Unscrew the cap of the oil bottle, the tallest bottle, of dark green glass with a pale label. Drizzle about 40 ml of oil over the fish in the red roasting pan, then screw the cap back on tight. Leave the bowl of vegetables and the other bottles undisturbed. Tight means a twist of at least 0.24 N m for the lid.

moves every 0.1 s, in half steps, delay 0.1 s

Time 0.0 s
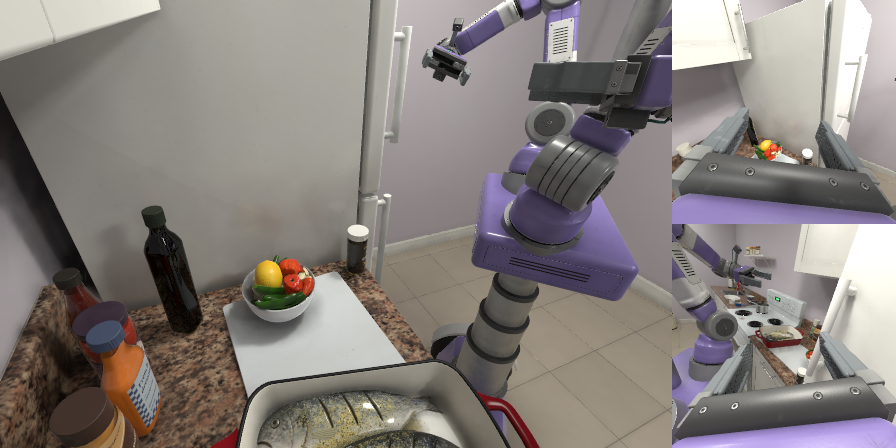C533 R568535478475508403408466521094e642492510 L564523367413507549549529582094e645493402

hold
L492506499
L479514497500498497500
L458530495502496493500
L434546492503494489496
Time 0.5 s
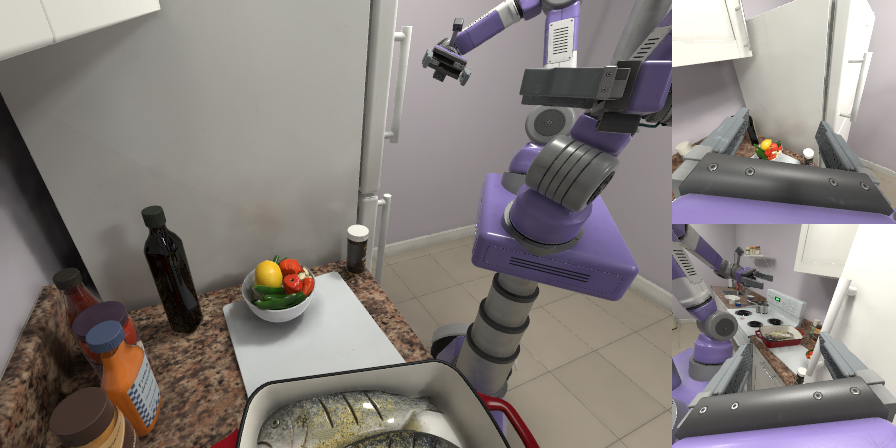C533 R568535478475508403408466521094e642492510 L561525367413508548549528583094e644492401

L417556491504492486500
L411562490504492486494
L411564490504492486500
L411564490504490486500
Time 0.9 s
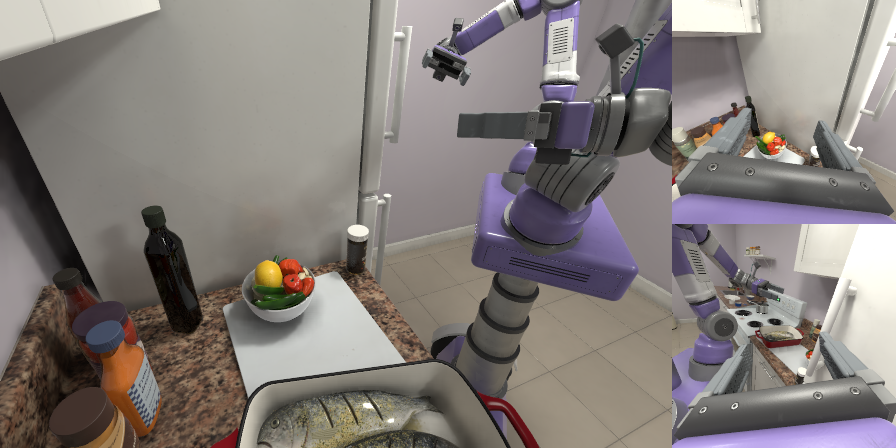C533 R568535478475508403408466521094e642492510 L543538365412516544547520586088e634489391

L410564489504490486500
L410564489504492486497
L410564489504492486500
L410562489504490486500
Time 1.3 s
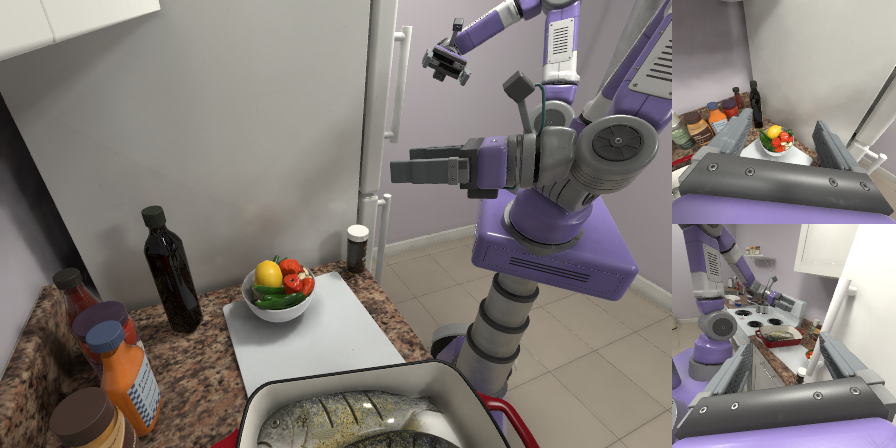C533 R568535478475508403408466521094e642492510 L520554363411525539543512589085e614488375

L410562492504490486500
L410562492502490487497
L410560492503490489500
L408560493502490490500
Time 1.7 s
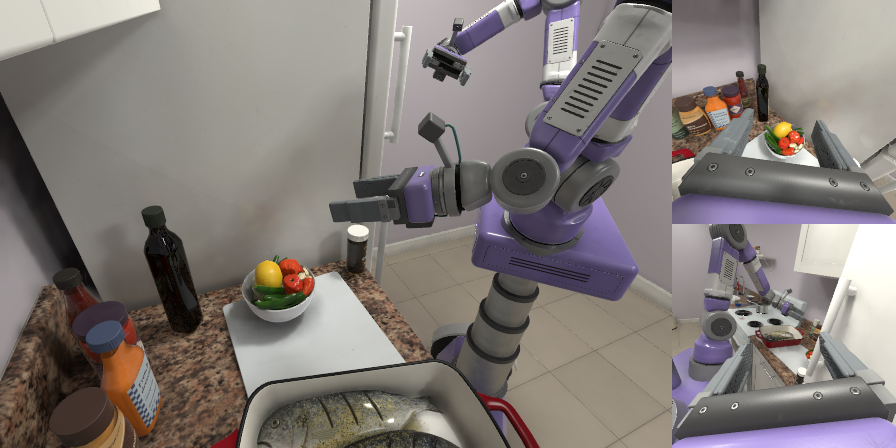C533 R568535478475508403408466521094e642492510 L503566362412532535538506592082e600491368

L407560497503492492500
L407558497503492495497
L405554501503490497500
L405552504504490502500
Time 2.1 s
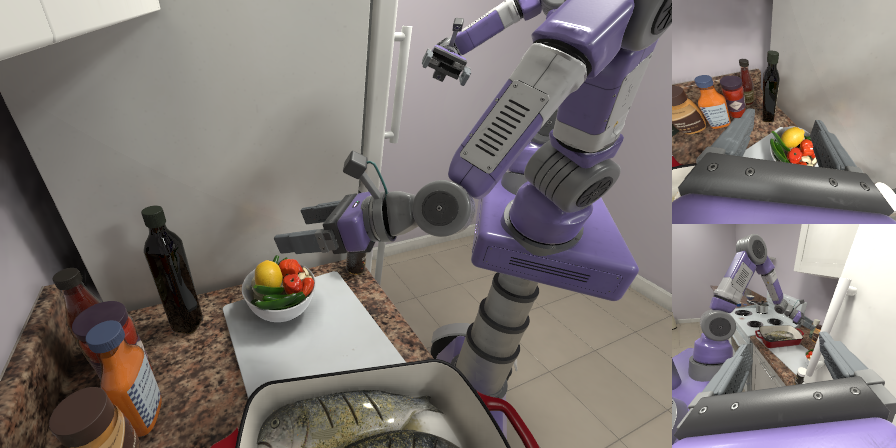C533 R568535478475508403408466521094e642492510 L482579362412536530533502594079e580499363

L404550510504490504500
L404548513504490507500
L404544516502492511500e428566497
L408540517502492511497
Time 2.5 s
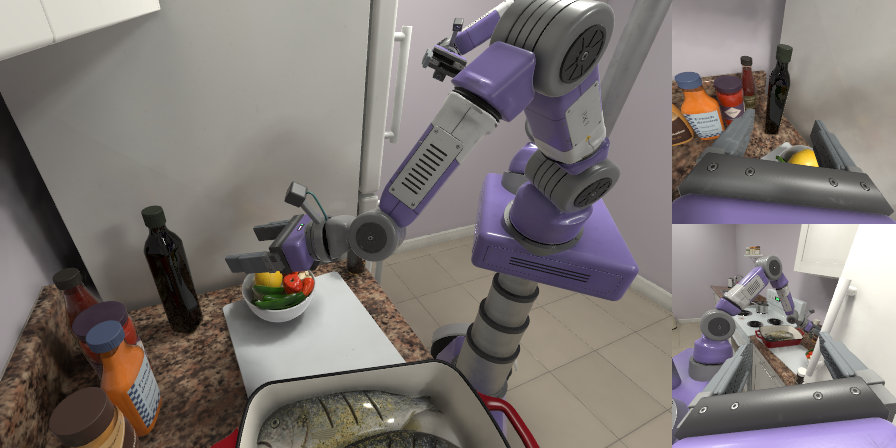C533 R568535478475508403408466521094e642492510 L461590365409532526527500596079e562511362

L427534511502492509500
L451522508501494507500
L473508505
hold
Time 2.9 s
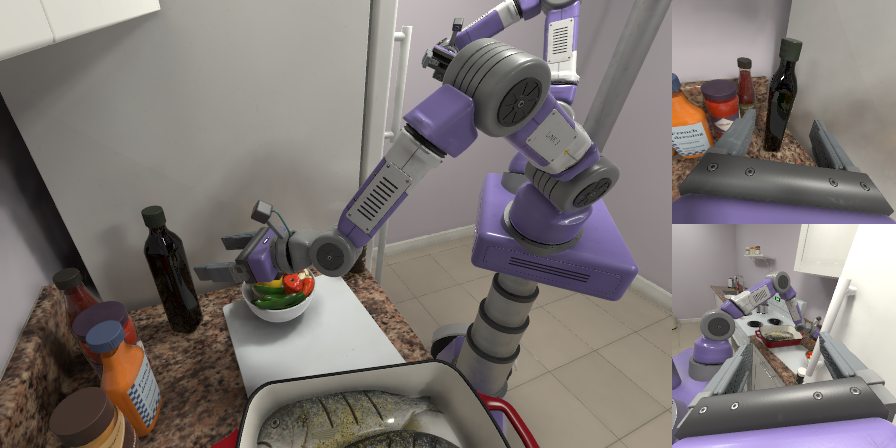C533 R568535478475508403408466521094e642492510 L447597368406526522523500597076e550523363

L499500499
hold
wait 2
L489504502500498500500
L471510507500496500500
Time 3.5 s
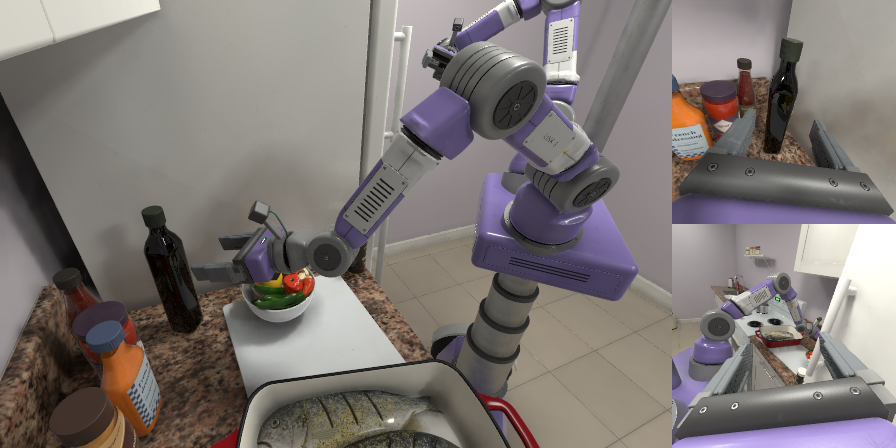C533 R568535478475508403408466521094e642492510 L447597367406526522523500597076e549524363

L448518511500494500500
L433522514500492500500
L428524516500490500500
L433522512500492500500
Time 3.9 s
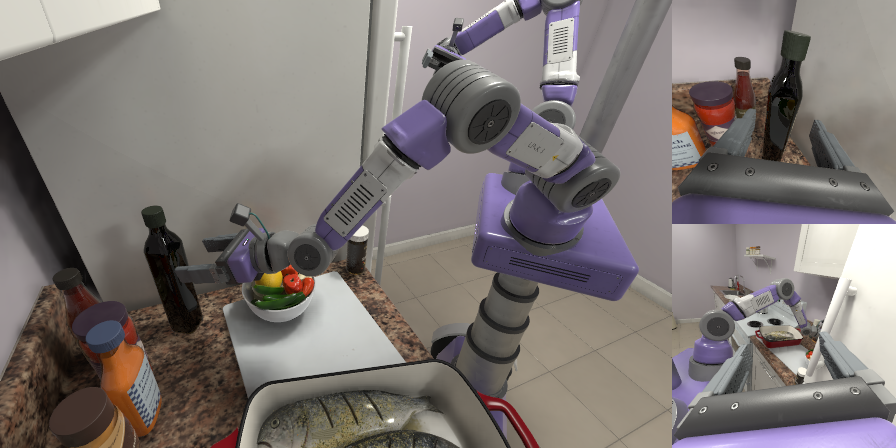C533 R568535478475508403408466521094e642492510 L436600370405526518519500598076e544531366

L444518509
L454514506500496500500
L461510505
L467508505
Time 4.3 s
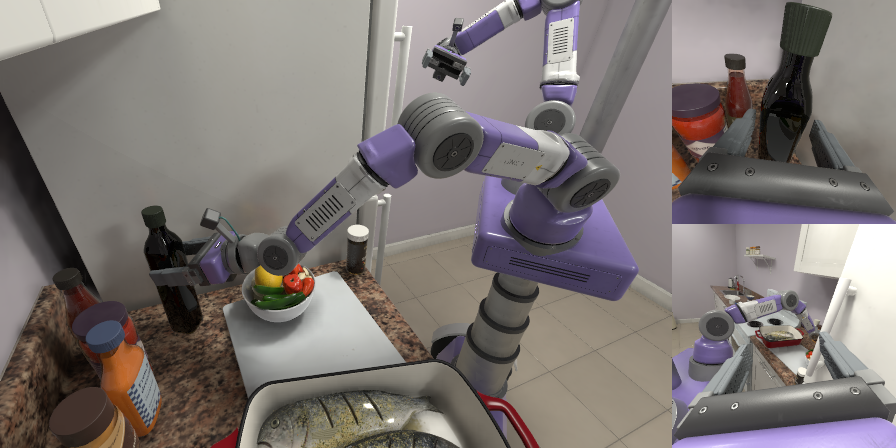C533 R568535478475508403408466521094e642492510 L423605372405526514514500599076e537542370

L476508503
L484506500
L492500499
L499500501
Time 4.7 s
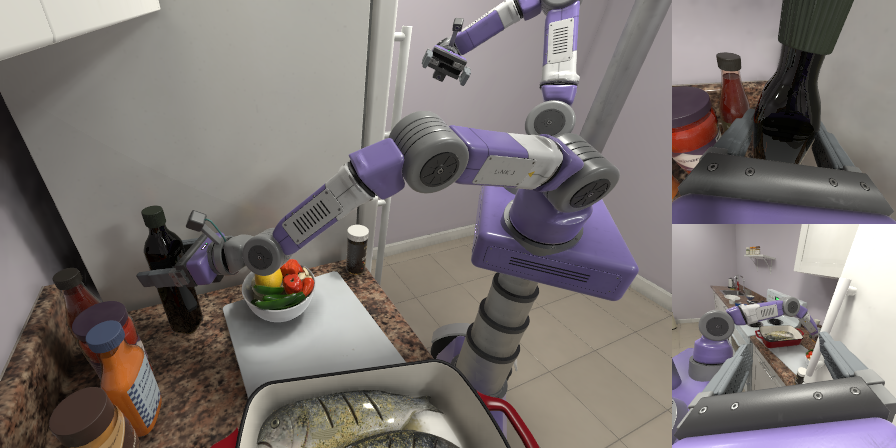C533 R568535478475508403408466521094e642492510 L418606373404526514514500599076e535549372

hold
L500500500499500501460
L499500499499500501460
L500500500500500500460
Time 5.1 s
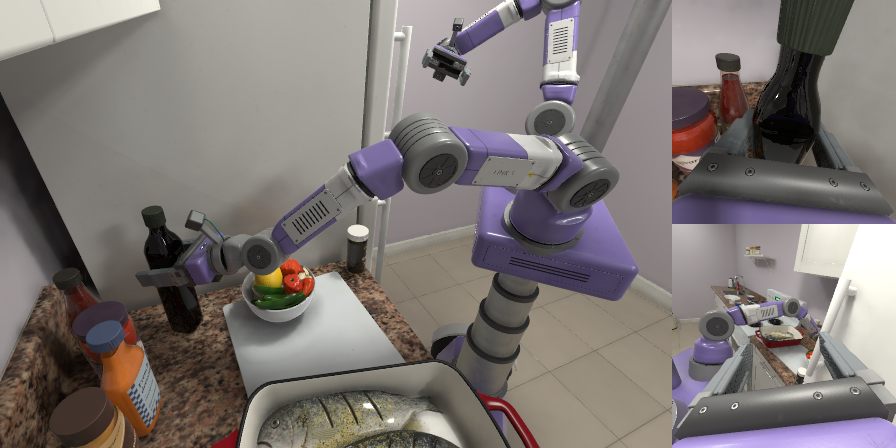C533 R568535478475508403408466521094e642492510 L417606373404526513514500599076e535549372

hold
hold
L500500500500500500460
L500502500500500500490
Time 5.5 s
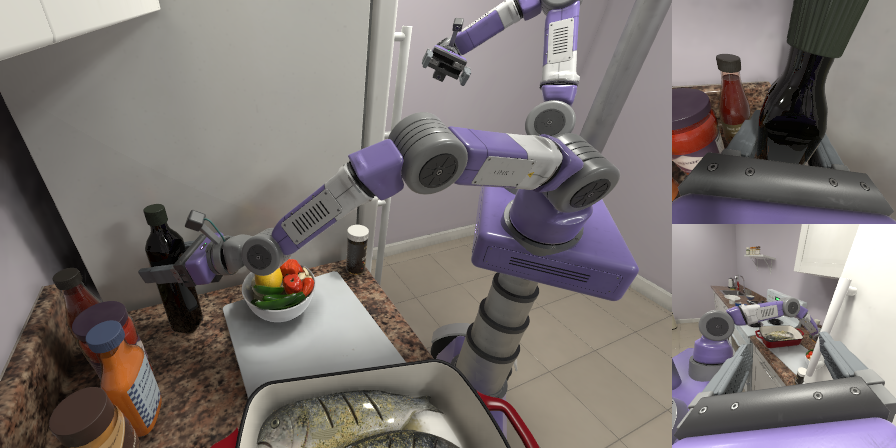C533 R568535478475508403408466521094e642492510 L417606373404526513514500599057e535549372

L499500501500500500490
L499500501500500500490
hold
hold
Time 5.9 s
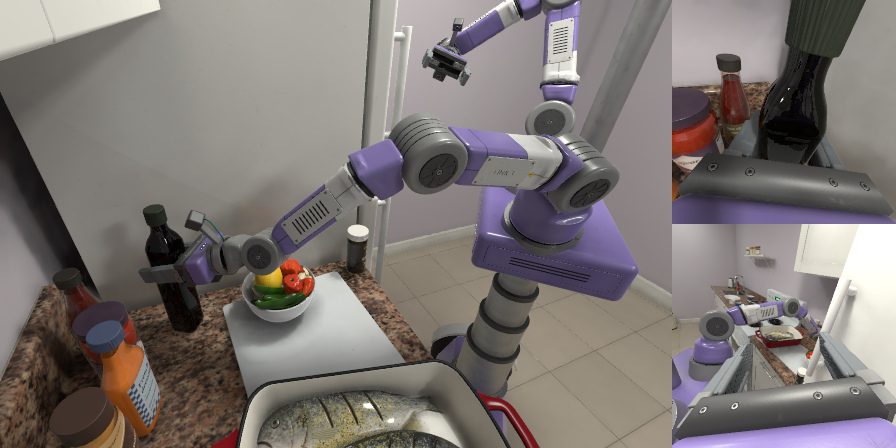C533 R568535478475508403408466521094e642492510 L417606373404526513514500599056e535549372

hold
hold
R500500494501502499500 L501490501
R501500483504502499496 L503476500
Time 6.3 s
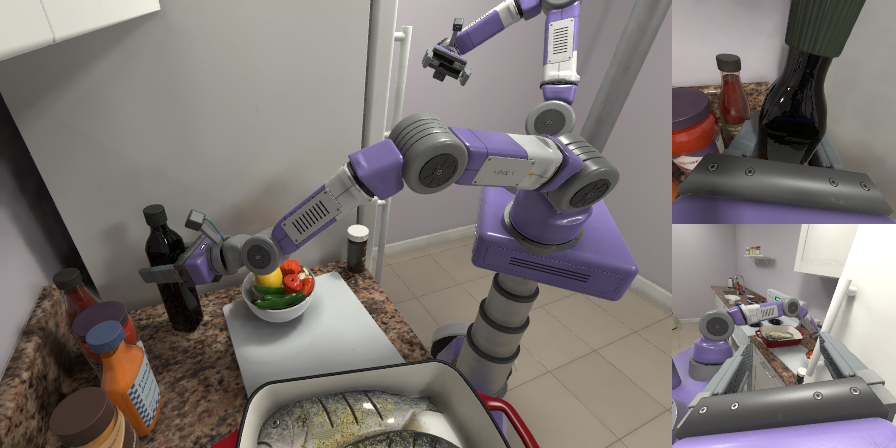C533 R568535478475508403408466521094e642492510 L417606373404526513514501599056e535549372

R503500468509504495500 L504450499
R507500454512506492491 L510428499
R508498437516508491500 L521408497
R507500424520510490489 L530400495
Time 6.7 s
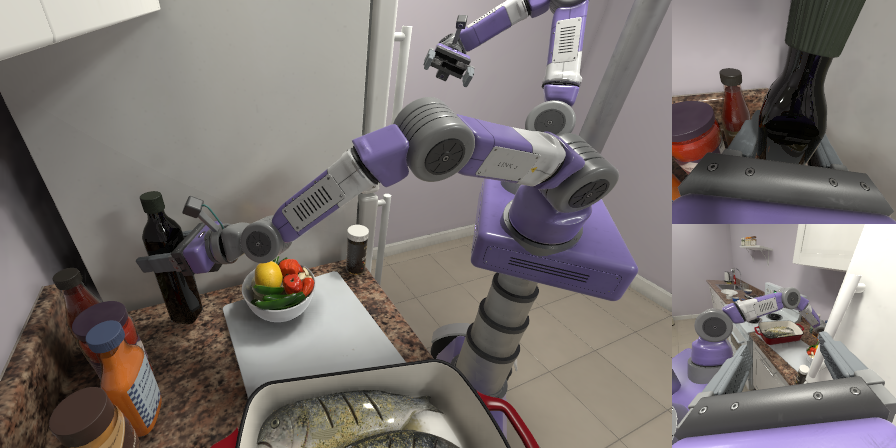C533 R569535471473515405408468521090e647490506 L418598373404526513514500599056e537541372

R508500418522510489500 L536396495
R505500418522512486496 L540396497
R499500418522512486500 L549400494499504501500
R494502417522510489495 L560408489497506503500
